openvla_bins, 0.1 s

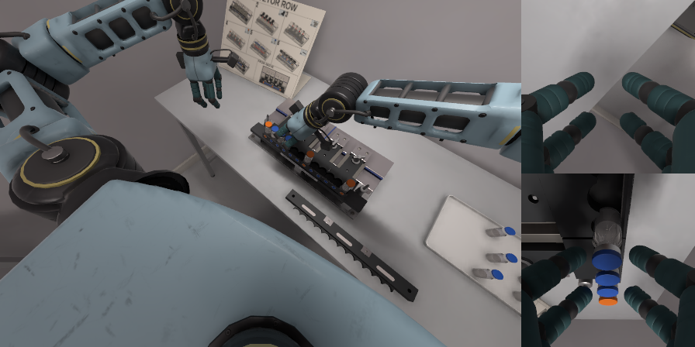R 78 -118 528, -33 9 94, -69 66 -31, 31, tips 18 -24 131, 19 24 131, -19 21 130, -19 -21 131. L -141 -215 501, 0 44 90, -7 90 -44, 20, tips 19 18 131, 19 -18 131, -19 -18 131, -19 18 131. Base. Camera 550, 0 -44 -90

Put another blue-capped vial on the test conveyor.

138 131 119 127 127 128 66 128 129 129 128 128 128 128 128 128 128 127 129 128 128 128 128 128 128 45 128 128 128 128 128 128 128 128 128 128 128 128 128 128 128
